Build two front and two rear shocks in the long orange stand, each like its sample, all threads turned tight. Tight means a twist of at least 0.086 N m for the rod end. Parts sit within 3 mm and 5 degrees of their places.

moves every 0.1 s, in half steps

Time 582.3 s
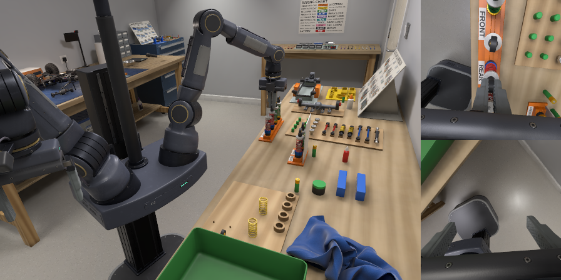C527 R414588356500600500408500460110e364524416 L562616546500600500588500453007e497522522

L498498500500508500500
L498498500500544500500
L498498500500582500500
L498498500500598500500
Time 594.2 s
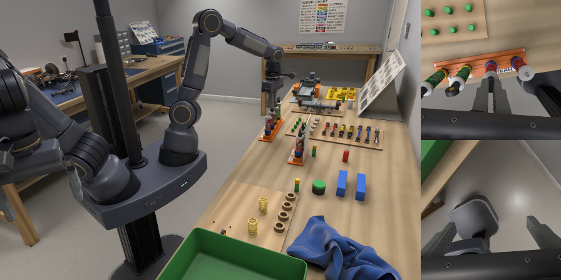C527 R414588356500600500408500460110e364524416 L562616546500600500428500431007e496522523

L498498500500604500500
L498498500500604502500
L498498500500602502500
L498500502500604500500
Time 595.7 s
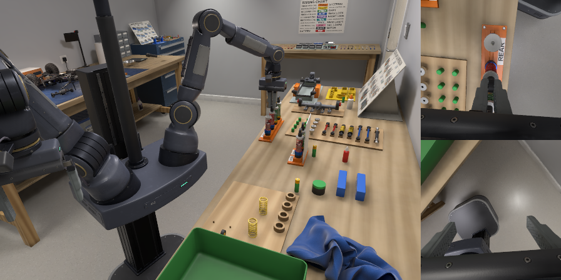C527 R414588356500600500408500460110e364524416 L562616546500600500412500547015e496522524

hold
hold
L500500500500492500500
L500500500500456500500
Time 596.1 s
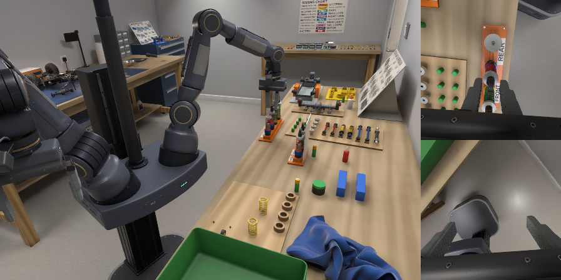C527 R414588356500600500408500460110e364524416 L562616546500600500411500545027e496522524

L498500502500418500500
L498498502500400500500
L498498500500398500500
L498498500500396500500
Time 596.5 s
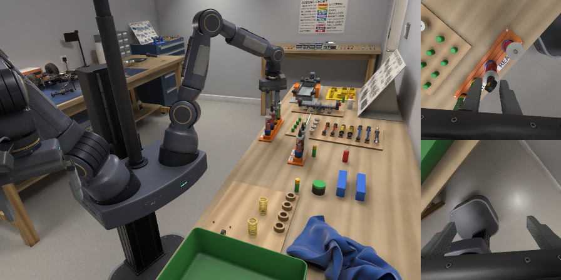C527 R414588356500600500408500460110e364524416 L562616546500600500403500477027e496522524

L498500500500398500500
L500500502500398500500
L500500500500396500500
L498498500500396500500
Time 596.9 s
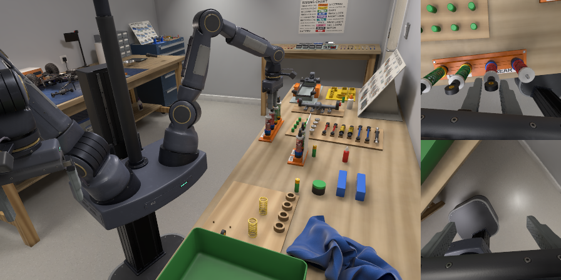C527 R414588356500600500408500460110e364524416 L563616546500600500447500415027e496522523

L498498500500398500500
L498498502500396500500
L498500502500398500500
L498500500500398500500
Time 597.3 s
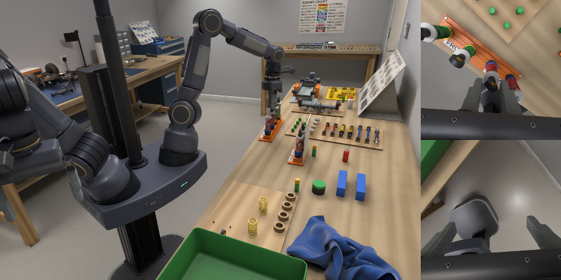C527 R414588356500600500408500460110e364524416 L562616546500600500522500402027e497522523

L498498500500394500500
L500498500500396500500
L500498500500402500500
L498500500500442500500
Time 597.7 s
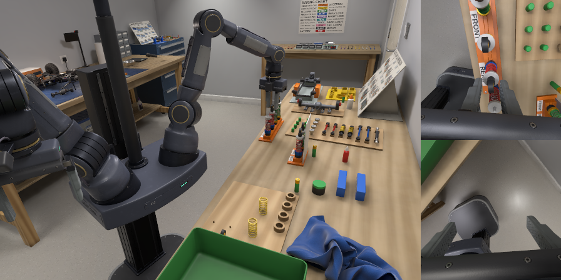C527 R414588356500600500408500460110e364524416 L563616546499600500584501445027e497522522

L498500500500480500500
hold
L498498502500500500473
hold
hold
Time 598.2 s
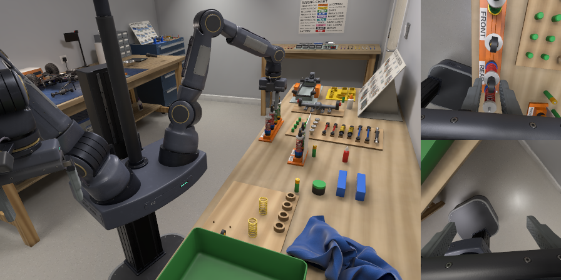C527 R414588356500600500408500460110e364524416 L562616546499600500588501453027e497522522

hold
hold
hold
hold
hold
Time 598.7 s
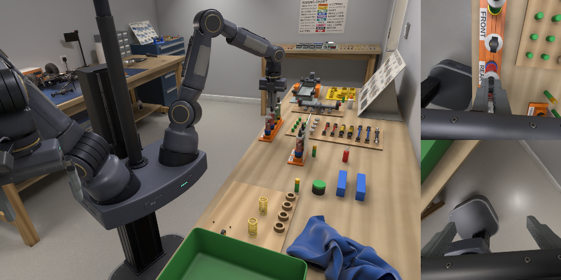C527 R414588356500600500408500460110e364524416 L562616546499600500588501453007e497522522

L500498500500508500500
L500498500500544500500
L498500500500582500500
L498500500500598500500
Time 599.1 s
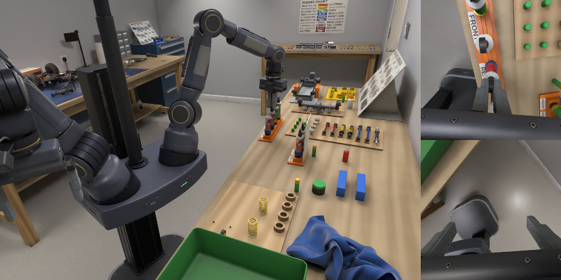C527 R414588356500600500408500460110e364524416 L562616546499600501569501428007e497522523

L498498500500604500500
L498498500500604500500
L498498500498604500500
L498498500500602502500
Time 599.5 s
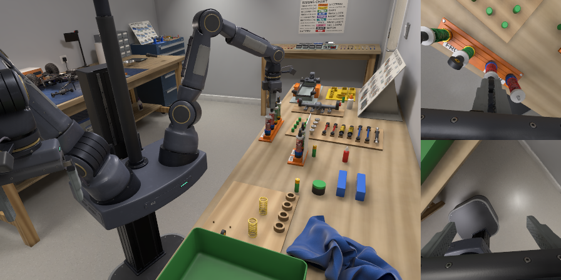C527 R414588356500600500408500460110e364524416 L562616546500600500498500400007e496522523

L498498500500604502500
L498498502500604500500
L498498502500602500500
L498498500500602502500
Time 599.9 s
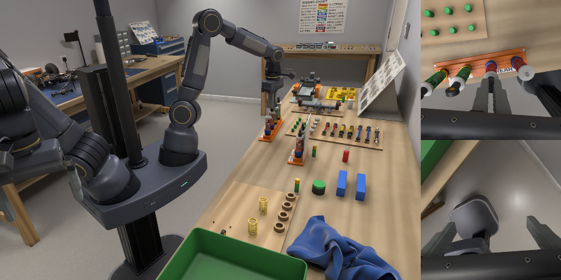C527 R414588356500600500408500460110e364524416 L562616546501600500427500431007e496522523

L498500500500602502500
L498500502500604500500
L498498502500602500500
L498498500500602500500
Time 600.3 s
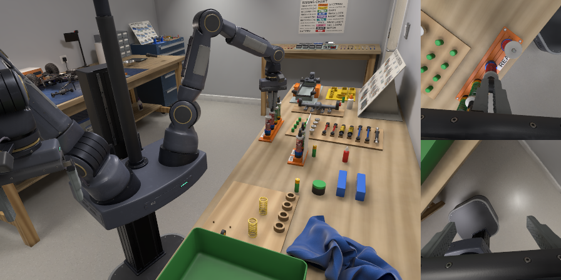C527 R414588356500600500408500460110e364524416 L563616546500600499400500503007e496522524

L498498500502596500500
L498498500502560500500
L498498502500522500500
hold
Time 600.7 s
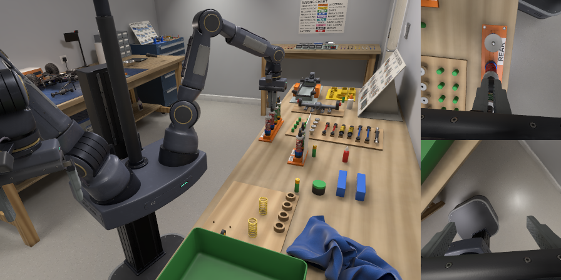C527 R414588356500600500408500460110e364524416 L563616546500600500412500547007e496522524

hold
L498500500500498500520
hold
hold
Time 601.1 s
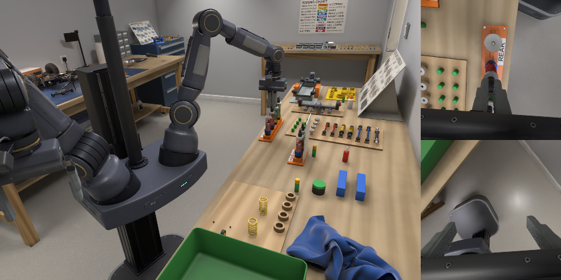C527 R414588356500600500408500460110e364524416 L562616546500600499411501546007e496522524

hold
hold
hold
L498498500500494500500
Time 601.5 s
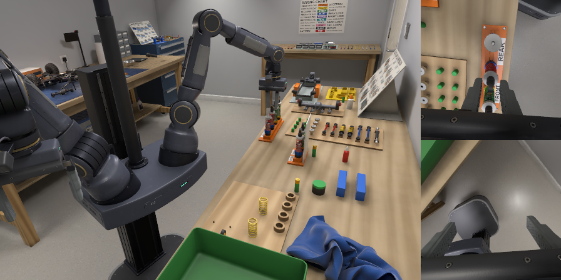C527 R414588356500600500408500460110e364524416 L562616546500600500411500546027e496522524

L498498500500458500500
L500498502500418500500
L500500500500400500500
L498500500500398500500
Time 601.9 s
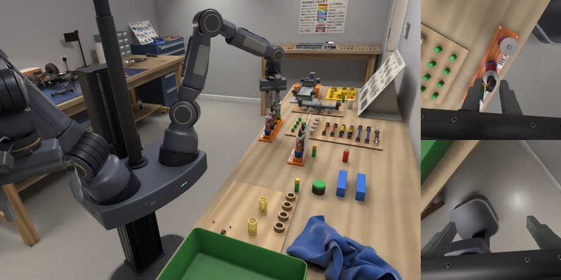C527 R414588356500600500408500460110e364524416 L563616546500600500400500497027e496522524

L498498500502396500500
L500498500500398500500
L500500500500396500500
L498500502500398500500
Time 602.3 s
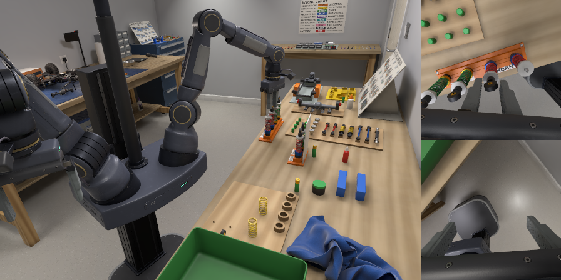C527 R414588356500600500408500460110e364524416 L563616546500600500431500427027e496522523

L498498502500396500500
L498498500500396500500
L498498500500398500500
L498500500500398500500
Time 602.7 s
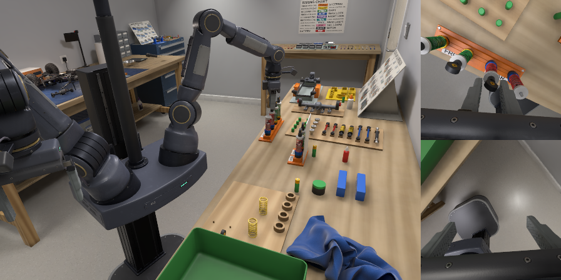C527 R414588356500600500408500460110e364524416 L562616546500600501503501400027e497522523

L498500500500396500500
L500498500500398500500
L500498502500398500500
L498498502500406500500
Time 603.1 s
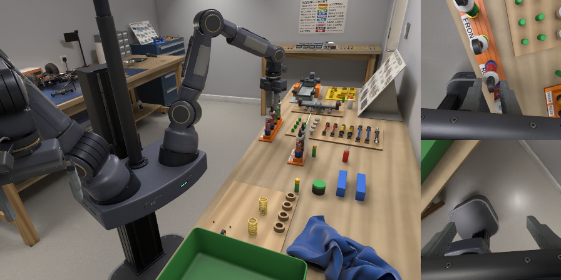C527 R414588356500600500408500460110e364524416 L563616546499600500573501432027e497522523

L498500500500442500500e500500492
L498500500500480500500
hold
L498498502500500500473
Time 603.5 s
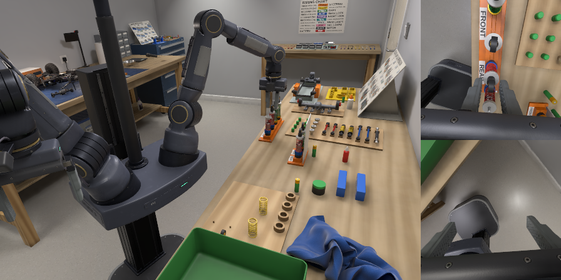C527 R414588356500600500408500460110e364525416 L562616546499600500588501453027e497522522

hold
hold
hold
hold
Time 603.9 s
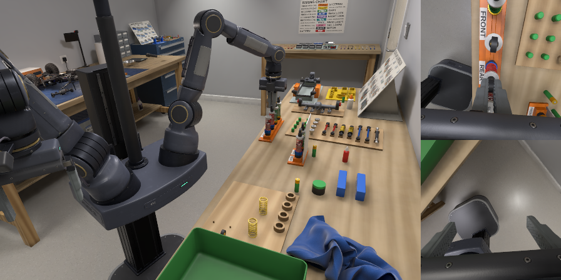C527 R414588356500600500408500460110e364525416 L562616546499600500588501453007e497522522

hold
L500500500500506498500
L500500500500544498500
L498500500500582500500
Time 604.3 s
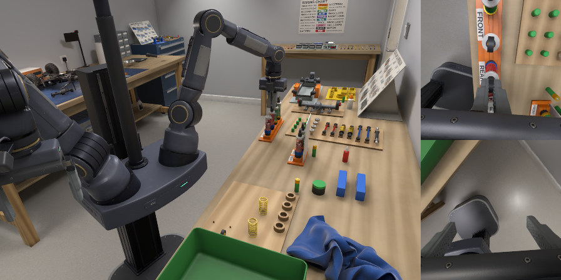C527 R414588356500600500408500460110e364524416 L562616546500600500581500441007e497522522

L498500500500600500500
L498498500500602500500
L498498500500604500500
L498498500500602500500
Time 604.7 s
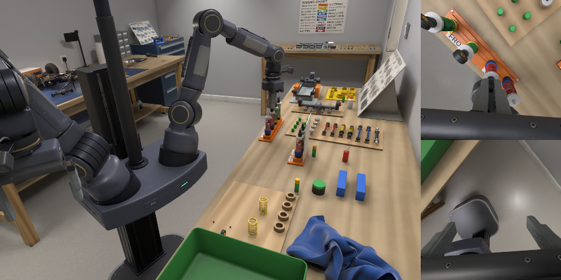C527 R414588356500600500408500460110e364525416 L562616546500600501517501402007e496522522

L498498502500602500500
L500498502500604502500
L500498500500604502500
L498500500500602500500
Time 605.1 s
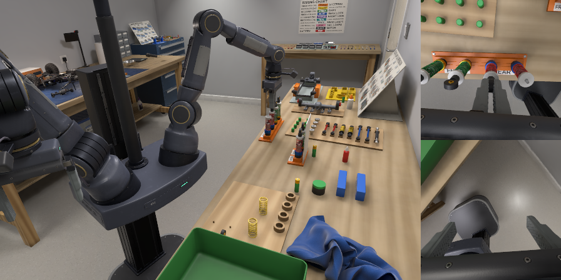C527 R414588356500600500408500460110e364525416 L563616546500600500443500418007e497522523

L498500500500604500500
L498498500500604500500
L498498500500604500500
L498498500500604500500
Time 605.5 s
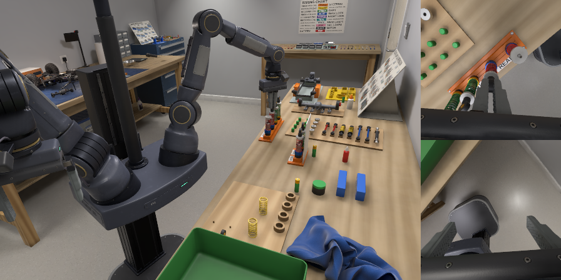C527 R414588356500600500408500460110e364525416 L563616546501600500402501482007e496522523

L498498500500604502500
L498498502500596502500
L498498502500560500500
L498498502500520500500
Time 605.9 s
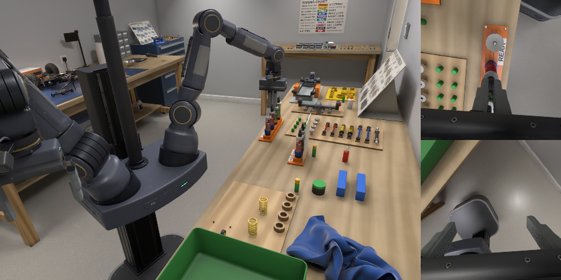C527 R414588356500600500408500460110e364525416 L563616546500600500411500545007e496522524

hold
L498500500
L498500500500500500520
hold
hold
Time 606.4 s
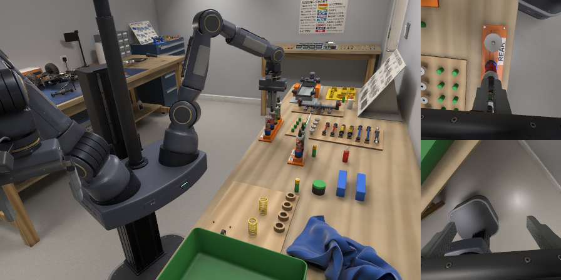C527 R414588356500600500408500460110e364525416 L563616546500600500411500546007e496522524

hold
hold
hold
L498498500500494500500
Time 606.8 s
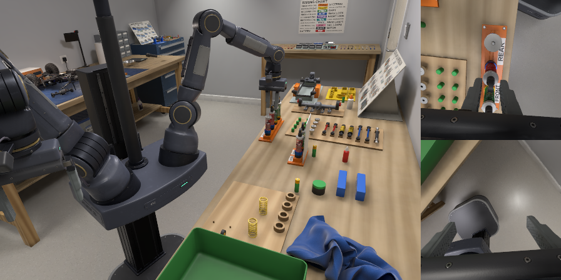C527 R414588356500600500408500460110e364525416 L562616546500600500411500546027e496522524

L498498500500456500500
L498498502500418500500
L500500500500402500500
L500500500500398500500
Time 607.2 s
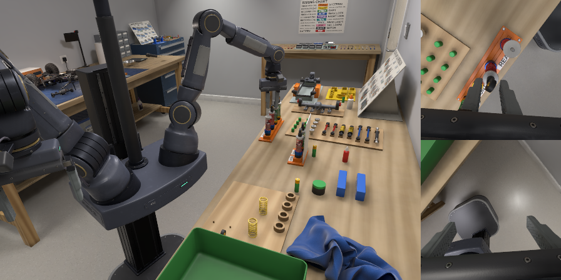C527 R414588356500600500408500460110e364525416 L563616546500600500401500486027e496522523

L498500500500398500500
L498498500500398500500
L498498500500398500500
L500500502500398500500
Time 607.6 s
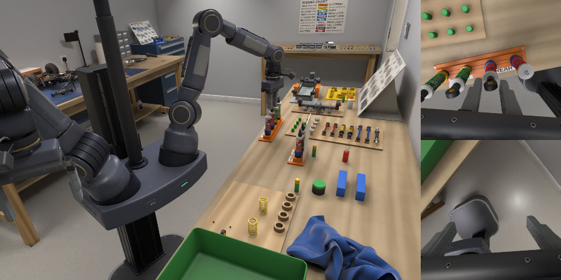C527 R414588356500600500408500460110e364525416 L562616546500600500439500421027e496522523

L500500502500396500500
L498498500500396500500
L498498500500396500500
L498500500500396500500
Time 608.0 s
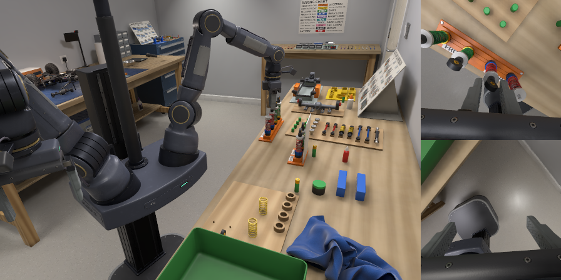C527 R414588356500600500408500460110e364525416 L562616546500600500513500401027e497522523

L498500500500396500500
L498498500500396500500
L498498502500398500500
L500500500500404500500
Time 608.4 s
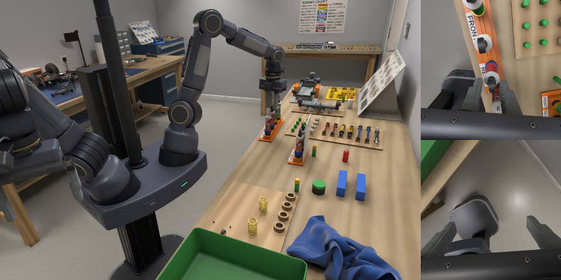C527 R414588356500600500408500460110e364525416 L562616546500600500579500439027e497522522

L500500500500440500500
L498498500500480500500
L498498500
L498500500500500500473
hold
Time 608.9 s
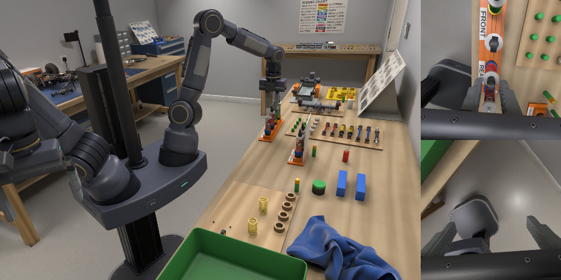C527 R414588356500600500408500460110e364525416 L562616546500600500589501454027e497522522

hold
hold
hold
hold
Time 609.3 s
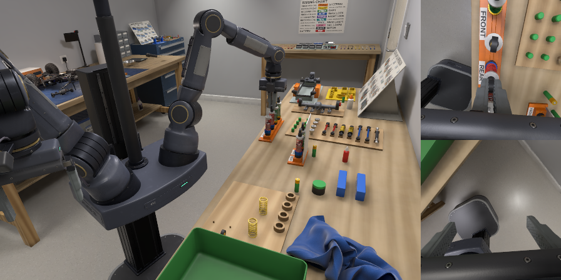C527 R414588356500600500408500460110e364525416 L562616546499600500589501454007e497522522

L500498500500508500500
L500498500500544500500
L498498502500582500500
L498498502500600500500
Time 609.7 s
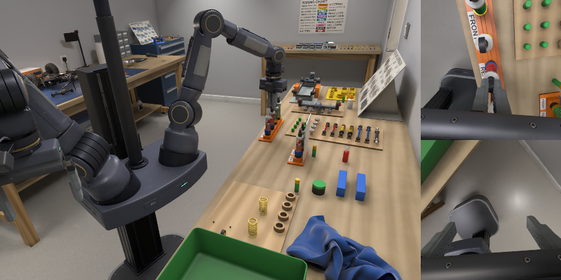C527 R414588356500600500408500460110e364525416 L562616546499600501569501428007e497522522

L498498500500602500500
L498498500500604500500
L498498502500604500500
L498498502500602500500
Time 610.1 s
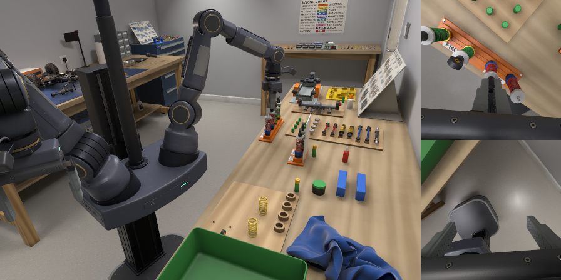C527 R414588356500600500408500460110e364525416 L562616546500600501499501400007e497522523

L498500500500604500500
L498500500500604500500
L498498500500602502500
L498498500500602502500
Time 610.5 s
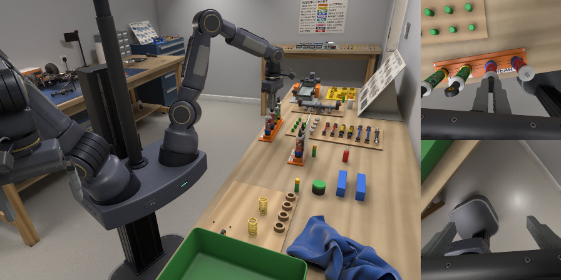C527 R414588356500600500408500460110e364525416 L562616546500600500428500430007e496522523

L498500500500604500500
L498500500500602500500
L498498502500602502500
L498498502500602502500
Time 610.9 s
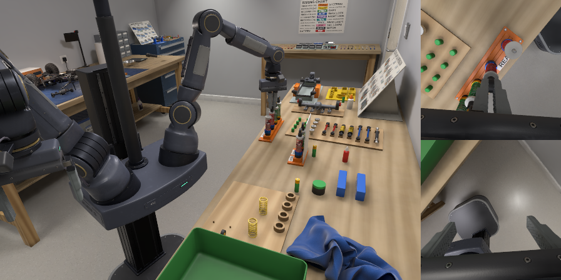C527 R414588356500600500408500460110e364525416 L562616546500600500400500502007e496522524

L498500500500596500500
L498500500500560500500
hold
hold
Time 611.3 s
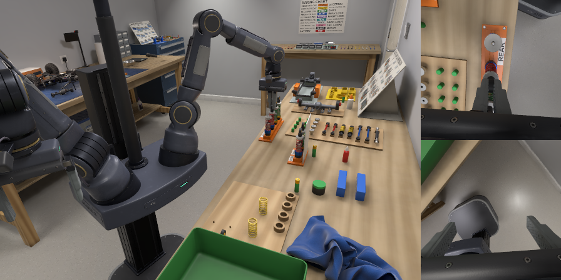C527 R414588356500600500408500460110e364525416 L562616546500600500412500547007e496522524

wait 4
L498500502
hold
hold
L498500500500500500520
hold
hold
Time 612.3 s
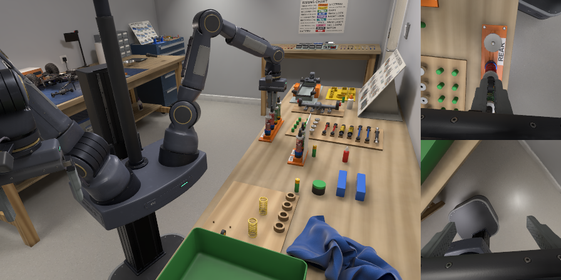C527 R414588356500600500408500460110e364525416 L562617546500600500411500546016e496522524

hold
hold
hold
L500500502500478500500
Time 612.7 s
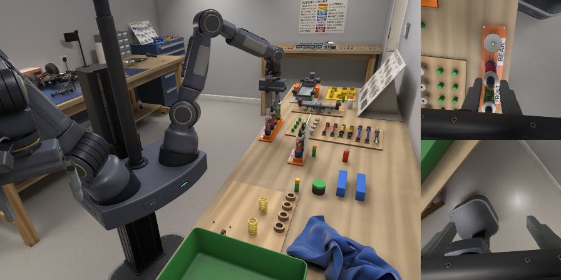C527 R414588356500600500408500460110e364525416 L562617546500600500410500544027e496522524

L500500502500436500500
L498498500500406500500
L498498500500396500500
L498498500500398500500
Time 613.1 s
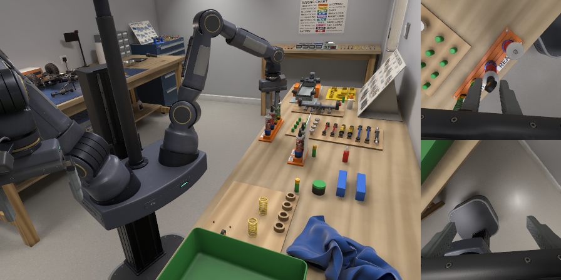C527 R414588356500600500408500460110e364525416 L562617546500600500403500477027e497522523

L500500500500396500500
L498500500500396500500
L498498500500398500500
L498498502500396500500
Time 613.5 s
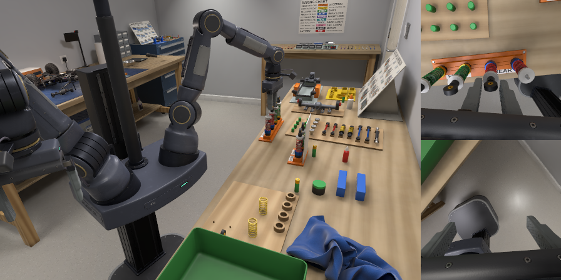C527 R414588356500600500408500460110e364525416 L562617546500600500448500415027e497522523

L500498502500398500500
L500500500500398500500
L498500500500396500500
L498498500500398500500
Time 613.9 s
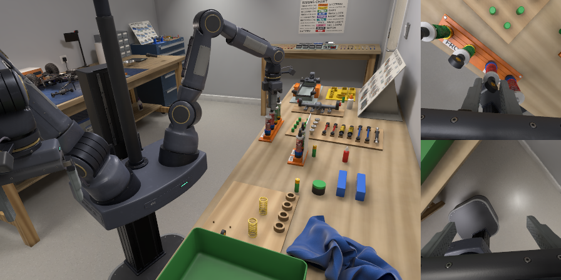C527 R414588356500600500408500460110e364525416 L562617546500600500522500403027e497522523

L498498500500398500500
L498498502500396500500
L500500500500398500500
L500500500500422500500
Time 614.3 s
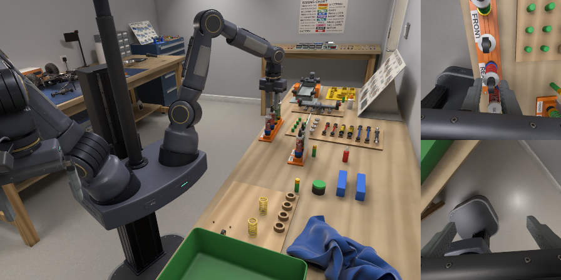C527 R414588356500600500408500460110e364525416 L563617546500600500583501445027e497522522

L498498500500464500500
L498498500500490500500
hold
L498500500500500500473
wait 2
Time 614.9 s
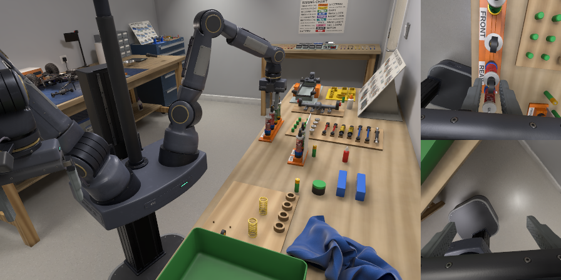C527 R414588356500600500408500460110e364525416 L562617546500600501588501453027e497522522

hold
hold
hold
hold
hold
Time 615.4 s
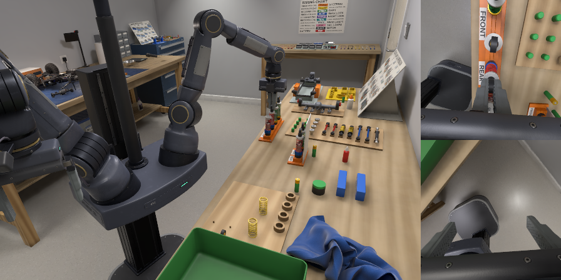C527 R414588356500600500408500460110e364525416 L562617546500600501588501453007e497522522

L500498502500524500500
L500498502500564500500
L498498500500592500500
L498498500500604500500
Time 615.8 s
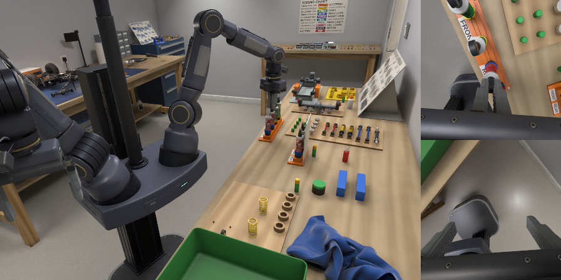C527 R414588356500600500408500460110e364525416 L562617546500600501554501416007e497522522

L498498500500602500500
L498498500500604500500
L498498500500604500500
L498498502498602500500
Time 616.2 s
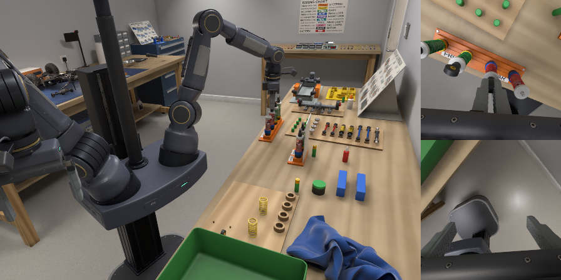C527 R414588356500600500408500460110e364525416 L562617546501600500479501402007e496522523

L498498502500604502500
L498498500500604502500
L498498500500604500500
L498498500500602500500
